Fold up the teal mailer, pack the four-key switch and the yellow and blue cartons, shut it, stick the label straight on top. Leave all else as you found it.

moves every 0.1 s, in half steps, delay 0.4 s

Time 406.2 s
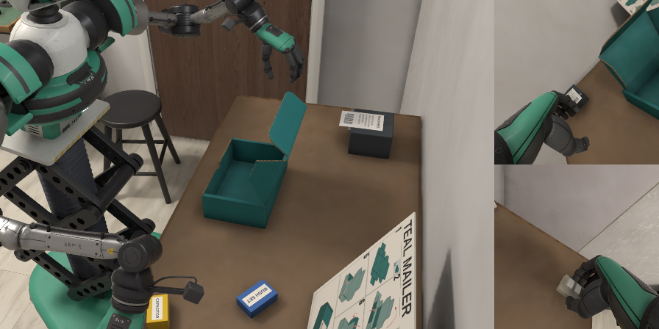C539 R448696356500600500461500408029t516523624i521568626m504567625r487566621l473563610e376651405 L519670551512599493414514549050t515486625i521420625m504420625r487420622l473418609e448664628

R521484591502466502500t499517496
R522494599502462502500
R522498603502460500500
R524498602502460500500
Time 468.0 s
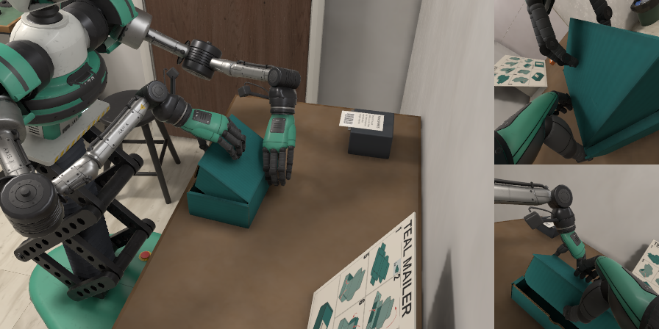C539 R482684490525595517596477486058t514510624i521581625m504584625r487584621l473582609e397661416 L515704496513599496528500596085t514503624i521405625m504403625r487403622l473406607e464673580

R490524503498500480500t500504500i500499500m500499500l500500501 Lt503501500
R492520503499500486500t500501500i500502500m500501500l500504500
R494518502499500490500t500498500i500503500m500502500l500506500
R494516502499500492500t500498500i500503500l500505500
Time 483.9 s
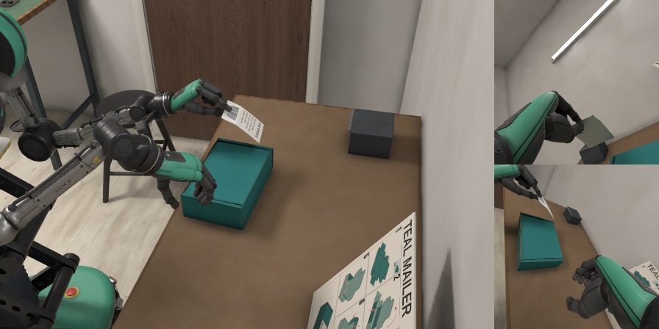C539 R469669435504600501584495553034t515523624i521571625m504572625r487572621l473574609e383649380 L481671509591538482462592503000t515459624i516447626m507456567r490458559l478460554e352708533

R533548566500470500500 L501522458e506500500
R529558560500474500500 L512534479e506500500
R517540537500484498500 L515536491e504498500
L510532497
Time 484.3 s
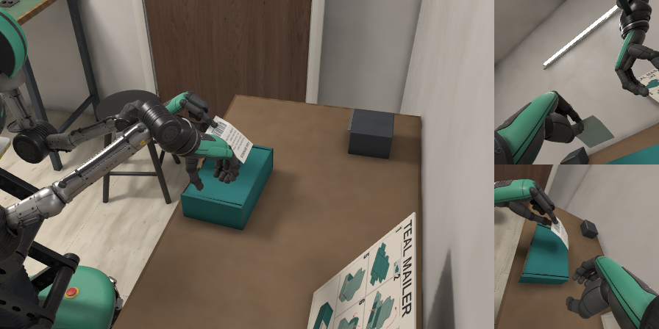C539 R479671449500600500569500573034t515523624i521571625m504572625r487572621l473574609e395647396 L475670490588538472462592505000t515459624i516447626m507456567r490458559l478460554e351708532

L500528498500502500500
R498498498 L494528500500502502500
L492528505500500506500e491504515
L492528505503500508500e491504519
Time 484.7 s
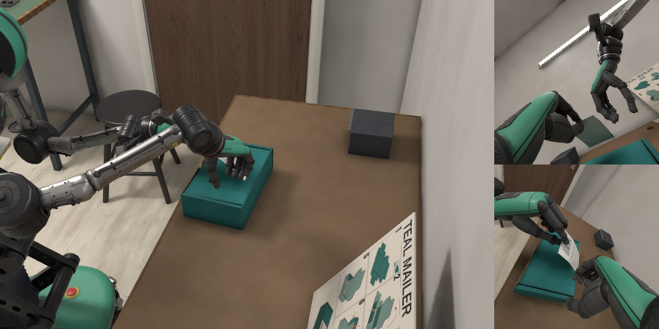C539 R484680460500600500556500583034t515523624i521571625m504572625r487572621l473574609e398649405 L477677486588538470462592505000t515459624i516447626m507456567r490458559l478460554e351707531

L490526505503500508500e491502519
L490526503503500508500
L490526503503500508500
L490526503503502508500
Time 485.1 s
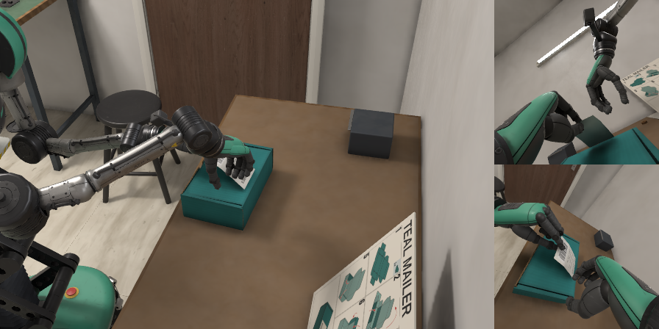C539 R484680459500600500556500583034t515523624i521571625m504572625r487572621l473574609e398649405 L476684486586540470460591506000t515459624i516447626m507456567r490458559l478460554e349708533

L494514502
hold
hold
hold
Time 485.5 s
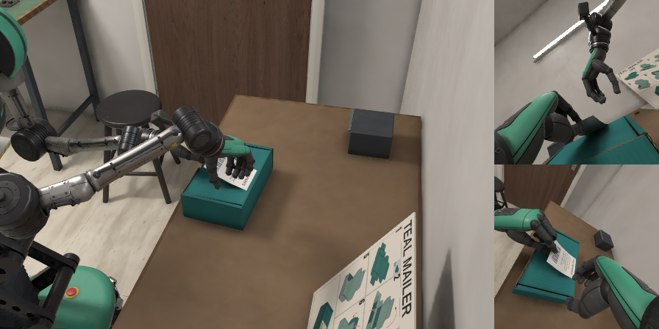C539 R484680459500600500557500582034t515523624i521571625m504572625r487572621l473574609e398649405 L474690487584546470455589508000t515459624i516447626m507456567r490458559l478460554e347708537

R508508525500498500500 L494498500
R516516553500496500500 L490496503
R517520567500494500500 L492500505
R517520565500494500500 L494502504
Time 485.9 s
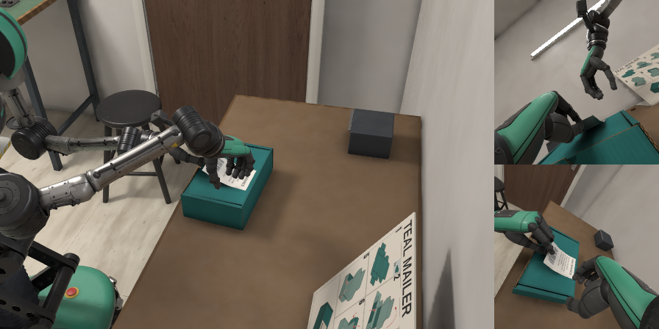C539 R484680459500600500557500582034t515523624i521571625m504572625r487572621l473574609e398649405 L474691487583547470454588509000t515459624i516447626m507456567r490458559l478460554e347708537

R517520563500494500500
R516518557500494498500
R511510535
L500500500
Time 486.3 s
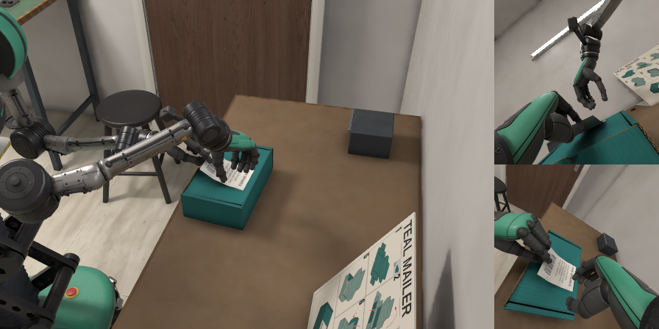C539 R488684472500600500553500585034t515523624i521571625m504572625r487572621l473574609e402648417 L472691488583547470454588509000t515459624i516447626m507456567r490458559l478460554e346709538

hold
R500500498500500500500
R500500500
hold
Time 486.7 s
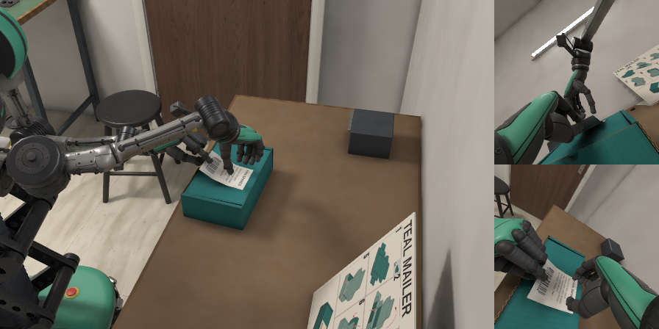C539 R490687480500600500551500586034t515523624i521571625m504572625r487572621l473574609e403646427 L472691488583547470454588509000t515459624i516447626m507456567r490458559l478460554e346709538

hold
hold
R498520500
R496538500
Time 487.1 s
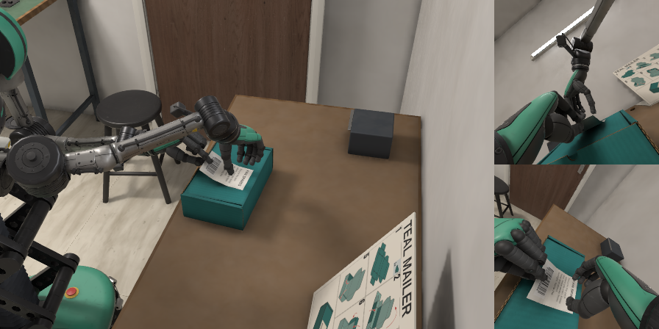C539 R490687479500600500551500586034t515523624i521571625m504572625r487572621l473574609e403646428 L472691488583547470454588509000t515459624i516447626m507456567r490458559l478460554e346709538

R496540500
R500526500
R500520500
R498518500
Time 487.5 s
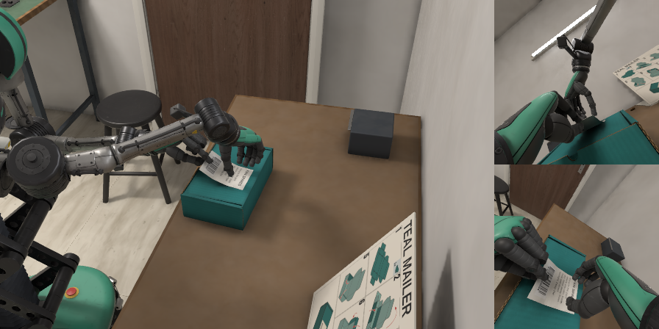C539 R490691480500600500551500586034t515523624i521571625m504572625r487572621l473574609e403648427 L472691487583547470454588509000t515459624i516447626m507456567r490458559l478460554e346709538

R498518498m500500501
R498518498m500501501
Rt500499500
Ri500502501
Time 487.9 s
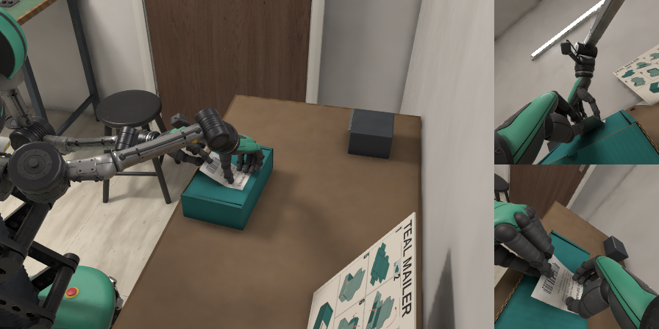C539 R490694480501600501551499586033t515523624i521570625m504571624r487572621l473574609e402650428 L472691487583547470454588509000t515459624i516447626m507456567r490458559l478460554e346709538

hold
Rt501500501m500502502
Ri500503501 Lt501495499i501504499
Lt500498500i500501500
Ri501504501 Lt500501500i500499500
Rt501499500 Lt500502500
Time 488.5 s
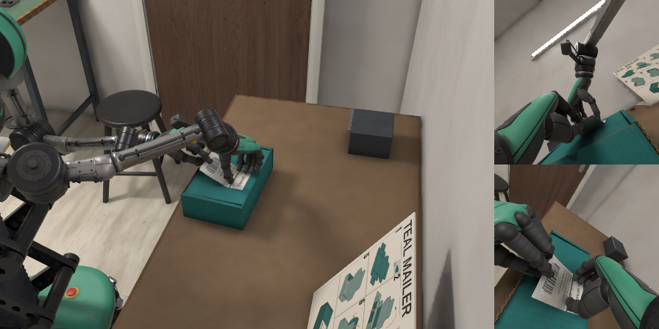C539 R490694480501600501551499586033t515522624i521570625m504570625r487572621l473574609e402650427 L472691487583547470454588509000t515459624i516447626m507456567r490458559l478460554e346709538

Rm500503502 Lt501502500i500498500
Lt500502500i499497500
Ri500504501 Lt500506500i499494500m500500501r500500501l500500501
Lt500507500i499494500m500500502r500502503l500501502
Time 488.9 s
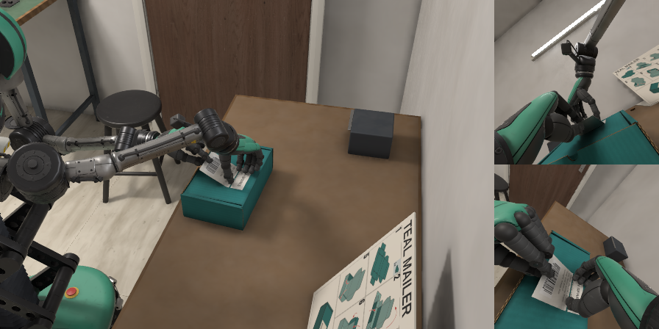C539 R490694480501600501551499586033t515523625i521570625m504571625r487572621l473574609e402650427 L472691487583547470454588509000t515460625i516446626m507456567r490458559l478460554e346709538

Ri500505501 Lt500507499m500500502r500501505l500501504
Rt501499500 Lt501505499m500500502r500501505l501501504
Lm500500502l501500503
Rm500504502 Li500499500m500500502r500500502
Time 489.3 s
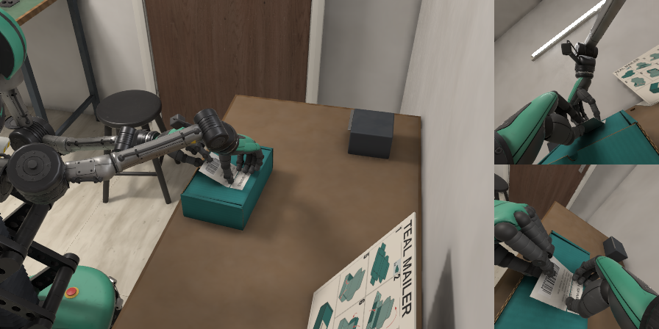C539 R490694480501600501551499586033t515523624i521570625m504570625r487572621l473574609e402650427 L472691487583547470454588509002t514466625i516442626m507456568r490459560l478460555e346709538

Ri500506501 Lm500500502l500500501
Lt501499500m500500502
Lt501498500m500500502
Rm500505501 Lt501497500m500500502
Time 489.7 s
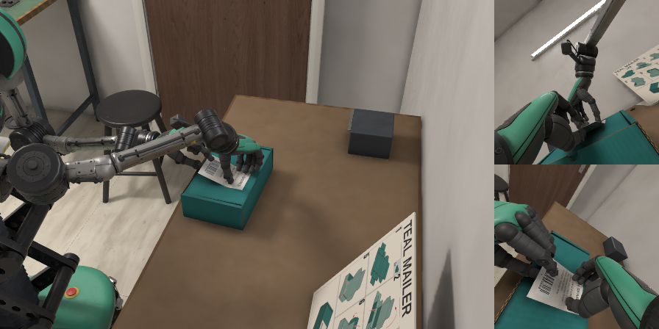C539 R490694480501600501551498586033t515522624i521570626m504570625r487572621l473574609e402650427 L472691487583547470454588509009t515471624i515439626m507456571r490460565l479461559e346709538

Ri500507500 Li500499500m500500502
L494502502
L488502505t501500500i500498500
Rm500504502 L485500507
R500518498m500503502 L481498508
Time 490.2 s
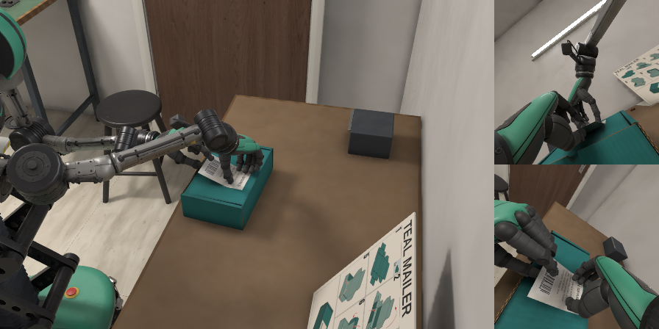C539 R490694480501600501551498586033t515522624i521570626m504571625r487572621l473574609e402650427 L472691487583546470454588509007t515470624i516439626m507456573r490460566l479461559e346709538

Rt500505499i500499500m500500501 L483502507
Rt500506499i500498500m500499500 L487504507t499501501i499499500
L487504507
Ri500498500 L485504507t499501500
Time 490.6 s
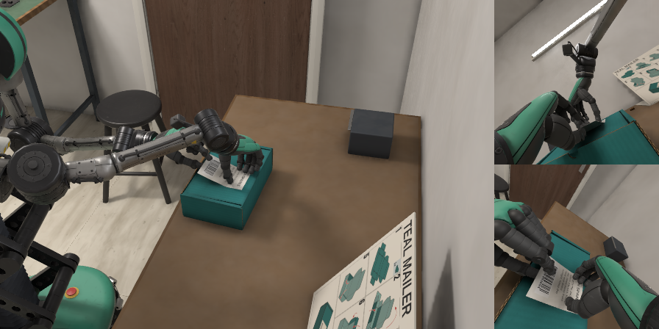C539 R490694480501600501551499586035t516522624i521573625m504572625r487572621l473574609e402650427 L469691488583546470454588509008t516469624i516437626m507456574r490460566l479461559e343709539

L481502508
L477502508
Rt500501500 L475502510
L477502510
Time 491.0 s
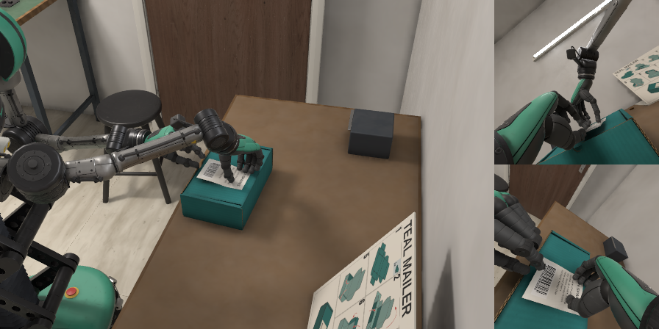C539 R490694480501600501551499586030t516527624i521572625m504570624r487572621l473574609e402650427 L465691490583547470454588509009t515470625i515436626m507456574r490460566l479461559e339709540

Rt499500500 L486502505
hold
Rt500499500 L502500500
hold
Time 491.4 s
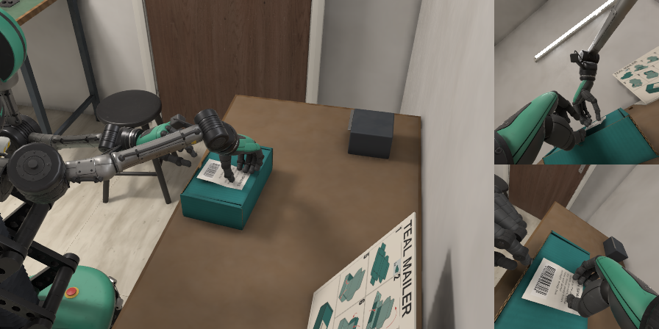C539 R490694480501600501551498586029t516527623i521572625m504570624r487572621l473574609e402650427 L460691492583547470454588509009t515471624i515436626m507456574r490460566l479461559e333709542

hold
hold
L504502500
hold
hold
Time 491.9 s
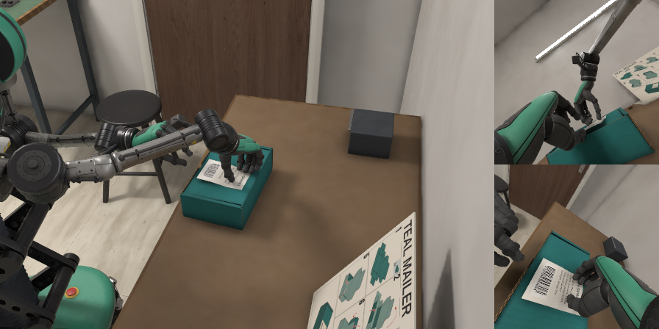C539 R490694480501600501551498586029t516527623i521572625m504570624r487572621l473574609e402650427 L458691492583547470454588509009t515471624i515436626m507456574r490460566l479461559e332709542

L502502500
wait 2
R500510496 L515490539499502512500t500505500i500495500
R500504496 L530478580500504522500
R500498498 L538470599500504528500
R500490498t500496501i500498501m500501501 L536470600500504528500i500498500
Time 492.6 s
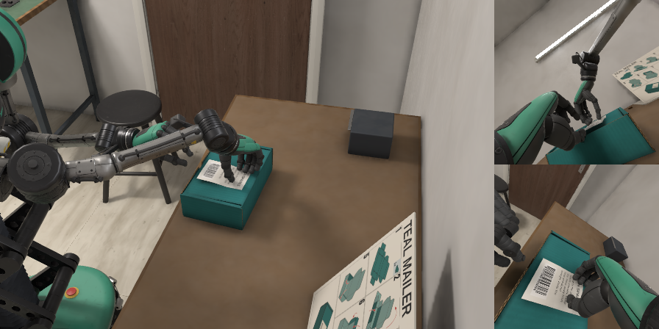C539 R490694480501600501551498586029t516527623i521572625m504570624r487572621l473574609e402650427 L458692492583547470454588509009t515471624i515436626m507456574r490460566l479461559e332709542

R500484498 L529470590502504528500
R498482498 L522470583504502528500
L514470571508502529500e544404601
R496496500 L507472560510502529500e539402585
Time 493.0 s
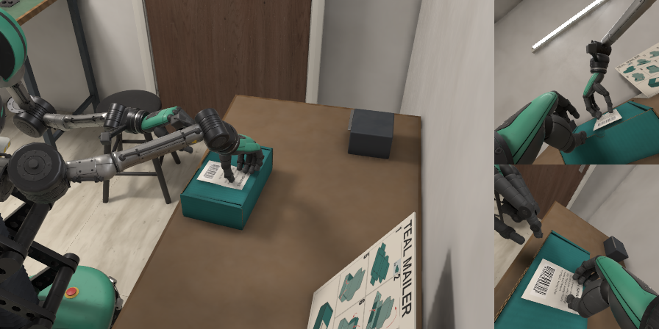C539 R490694480500600500551500586030t515526623i521571625m504571625r487572621l473574609e402650427 L464687508574559468441580510016t515475624i515432626m507456574r490460566l479461559e346701572

R479502508e496512468 L500472548514500531500
R459506513 L493472537519498533500
R455510514 L488470531520498531500
R465514511 L488472531518500531500
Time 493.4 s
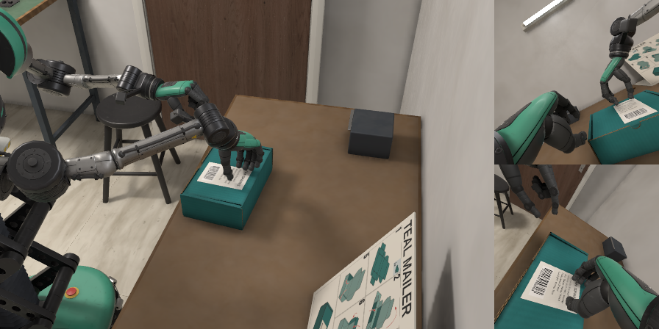C539 R490691480500600500551500586033t515523624i521571626m504572625r487572621l473574609e402649427 L468681525560574469426566514017t515475624i515431626m507456574r490460566l479461559e356681594

R481520508 L489472533519500533500
R494522502 L488474531519500533500
R498516500 L490474531521498533500
R498514498i500502500 L490474527518498531500
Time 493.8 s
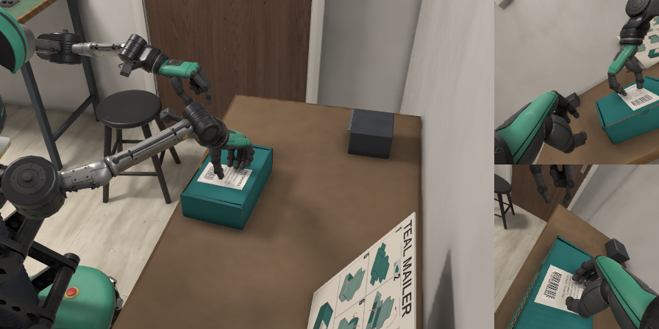C539 R482693482500600500551500586033t515523624i521571626m504572625r487572621l473574609e401654418 L466676533542589480413545520017t515475624i515431626m507456574r490460566l479461559e363667601

R498502500 L493484517512500519500
R494490500i501503500
R479486508
R465486513i500501500 L500498500
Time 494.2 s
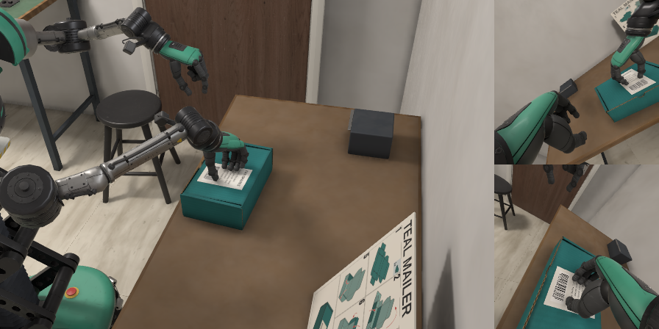C539 R481694483501600501551499586032t515523624i521570625m504571625r487572621l473574609e400655417 L462670541519598493405520523017t515475624i515431626m507456574r490460566l479461559e371661600

R463498511i500499500
R471508508
R484520505i500499500
R494522502
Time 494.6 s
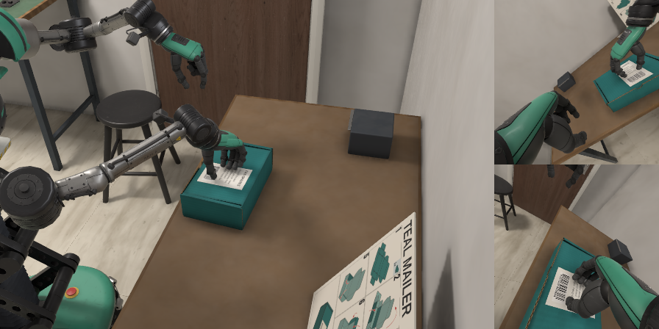C539 R478693484500600500551500586034t515523624i521572625m504572625r487572621l473574609e399656414 L462669542514599496404514524017t515475624i515431626m507456574r490460566l479461559e372661599

R498514500
R498508498
R500488498
R500462494500502502500t500497500i500503500m500503500r500502500l500503500e505478492
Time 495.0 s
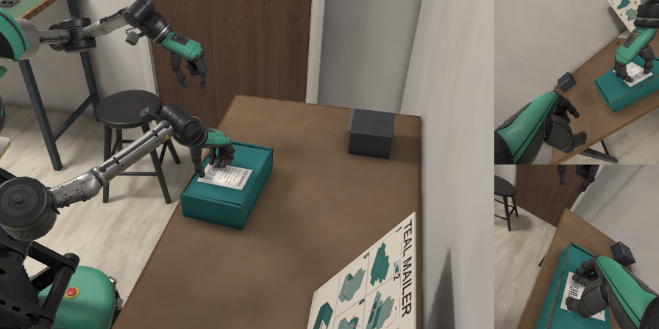C539 R473694486500600500551500586033t515523624i521571625m504571625r487572621l473574609e398658412 L462669542514599497404514524017t515475624i515431626m507456574r490460566l479461559e372661599

R497444482502508500500t500491500i500508500m500508500r500508500l500508500
R491442463502518498500
R486448445502526498500
R483454433504532496500t500498500
